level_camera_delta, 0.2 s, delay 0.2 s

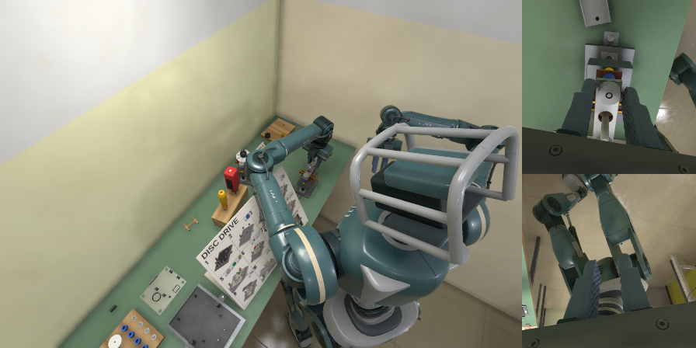R 441 763 589, -3 87 -50, 100 0 -5, 20. L 213 827 676, 0 100 0, 76 0 -65, 28. Base. Camera 958, -1 80 60, 100 1 0

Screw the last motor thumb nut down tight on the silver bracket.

R500500500 L500500500500420500500 B500500500
